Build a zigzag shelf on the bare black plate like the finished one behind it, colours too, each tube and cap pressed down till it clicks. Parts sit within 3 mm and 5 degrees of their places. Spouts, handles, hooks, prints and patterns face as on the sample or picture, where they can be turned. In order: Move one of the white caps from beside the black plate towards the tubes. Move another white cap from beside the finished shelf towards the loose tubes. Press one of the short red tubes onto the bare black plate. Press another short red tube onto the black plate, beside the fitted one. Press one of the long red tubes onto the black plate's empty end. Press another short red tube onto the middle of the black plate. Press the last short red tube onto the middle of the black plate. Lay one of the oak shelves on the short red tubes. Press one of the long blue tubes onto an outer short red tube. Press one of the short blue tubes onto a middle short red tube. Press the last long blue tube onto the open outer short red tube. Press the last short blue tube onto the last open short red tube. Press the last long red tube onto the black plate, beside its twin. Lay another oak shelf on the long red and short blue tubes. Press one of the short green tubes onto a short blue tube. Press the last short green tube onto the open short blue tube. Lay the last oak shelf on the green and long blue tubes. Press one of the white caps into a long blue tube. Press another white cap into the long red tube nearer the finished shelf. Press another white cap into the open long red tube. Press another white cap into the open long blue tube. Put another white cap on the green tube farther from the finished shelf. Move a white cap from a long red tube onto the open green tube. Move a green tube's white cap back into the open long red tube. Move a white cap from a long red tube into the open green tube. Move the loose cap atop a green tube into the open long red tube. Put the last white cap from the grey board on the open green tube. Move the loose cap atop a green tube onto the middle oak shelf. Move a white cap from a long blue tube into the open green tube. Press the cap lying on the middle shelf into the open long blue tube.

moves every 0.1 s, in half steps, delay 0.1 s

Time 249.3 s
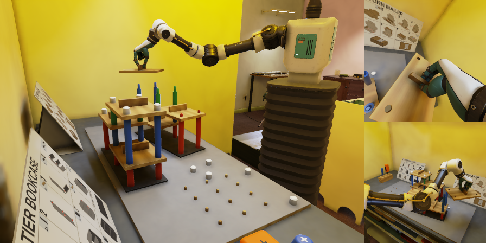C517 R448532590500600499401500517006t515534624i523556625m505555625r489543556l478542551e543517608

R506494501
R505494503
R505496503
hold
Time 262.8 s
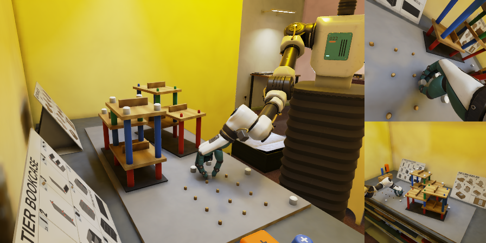C517 R527610439500600500400500502013t515531624i524559625m506559625r490541558l479540553e603545499

Rm500490495r500501499
Rl500501499
Rt502521492i498490496r500501499
R502490501t502522492i498489496m499489495
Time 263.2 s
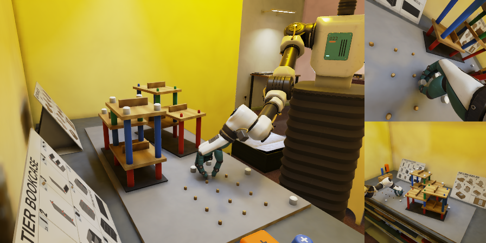C517 R527610439500600500400500502013t515531624i524559625m507559625r490542557l478541551e603544499

R503482499
R504468502t502523492
R502452505
R494436515500502500500
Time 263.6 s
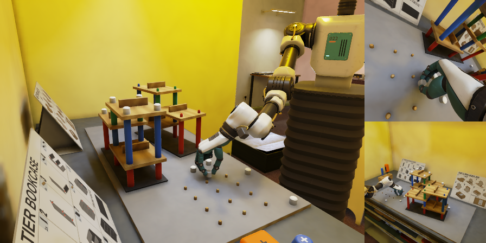C517 R527606439500600500400500502012t515531624i524559625m507559625r490543556l478542551e604545499

R484422530500506500500
R476416546500508500500
R468418560500510500500
R465424567502512501500
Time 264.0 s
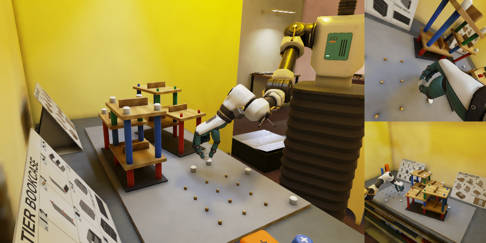C517 R523592445500600499400500506012t515531624i524559625m507559625r490543556l478542551e603549503

R461426570503514499500
R461430574501514498500
R461432574500514500500
R462436577500514500500
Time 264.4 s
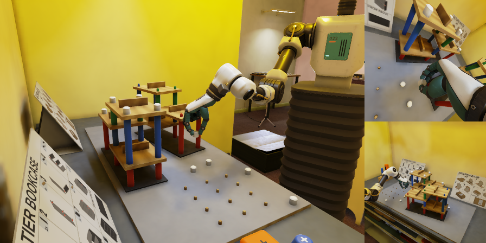C517 R514576460500600500401500515012t515531624i524559625m507559625r490543556l478542551e596549509

R461436579500514500500
R460438581502514501500
R462440582502514501500
R461442583500514500500
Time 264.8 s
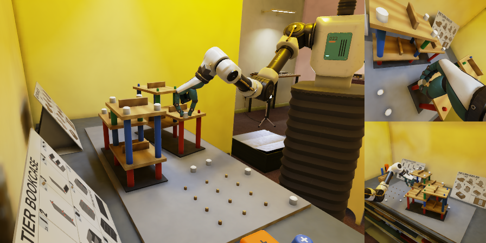C517 R505564477500600500403500525012t515531624i524559625m507559625r490543556l478542551e587548517

R462446586500514500500
R462448586502514501500
R463450587502514501500
R462452589500514500500
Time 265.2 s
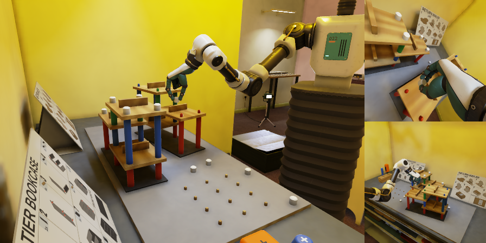C517 R496553495500600500406500535012t515531624i524559625m507559625r490543556l478542551e577544527

R463454591500514500500
R463456591500514500500
R463458591502514501500
R464462594502514501500
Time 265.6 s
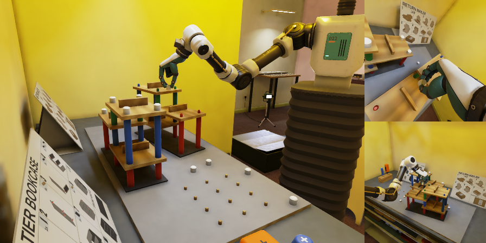C517 R487544514500600500410500545012t515531624i524559625m507559625r490543556l478542551e568537539

R465466597500514500500
R465472597500514500500
R467480598499514502500
R467494598499514502500
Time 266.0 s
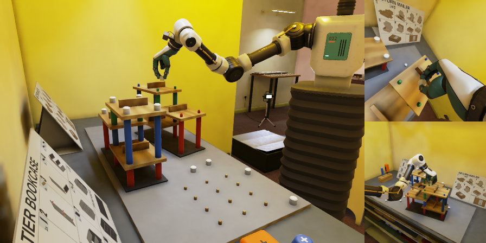C517 R479538534501600500416500554012t515531624i524559625m507559625r490543556l478542551e562530552

R468508600500514500500
R471516593500514500500
R476520580499512502500
R485516560499508502500
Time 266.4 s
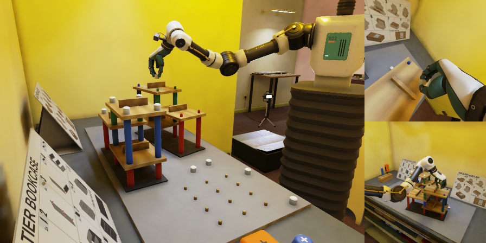C517 R471539555501600499422501562012t515531624i524559625m507559625r490543556l478542551e560524564

R493510539500506500500
R498504521
hold
hold
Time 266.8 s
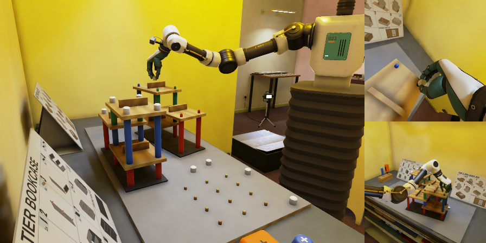C517 R468542565501600499425501566012t515531624i524559625m507559625r490543556l478542551e560523569

hold
hold
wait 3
R505498498t503523491i497488495
hold
